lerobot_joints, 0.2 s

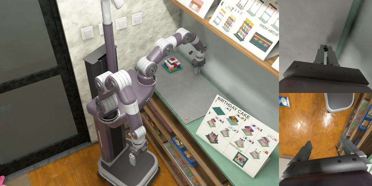R joints 14 8 34 120 0 19 -14, 326 -253 965, 0 0 -100, 0 100 0, 94. L joints 74 56 16 67 0 41 -99, 199 671 882, 0 1 -100, 41 91 1, 14. Torso joints 756. Base. Camera 821 -866 2231, -44 56 -70, 80 60 -2
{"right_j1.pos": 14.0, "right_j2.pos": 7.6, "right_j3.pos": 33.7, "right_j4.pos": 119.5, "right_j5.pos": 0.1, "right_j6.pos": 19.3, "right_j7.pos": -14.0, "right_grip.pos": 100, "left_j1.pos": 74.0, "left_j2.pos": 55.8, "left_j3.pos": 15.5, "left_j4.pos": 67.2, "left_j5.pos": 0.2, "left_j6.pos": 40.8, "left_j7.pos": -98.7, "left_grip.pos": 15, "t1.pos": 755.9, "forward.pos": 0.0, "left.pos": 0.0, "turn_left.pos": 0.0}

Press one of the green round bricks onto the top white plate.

{"right_j1.pos": 13.9, "right_j2.pos": 7.6, "right_j3.pos": 33.7, "right_j4.pos": 119.5, "right_j5.pos": 0.1, "right_j6.pos": 19.3, "right_j7.pos": -14.0, "right_grip.pos": 100, "left_j1.pos": 78.6, "left_j2.pos": 51.9, "left_j3.pos": 16.4, "left_j4.pos": 70.4, "left_j5.pos": 0.2, "left_j6.pos": 41.0, "left_j7.pos": -103.2, "left_grip.pos": 7, "t1.pos": 755.9, "forward.pos": -0.1, "left.pos": 0.0, "turn_left.pos": 0.0}
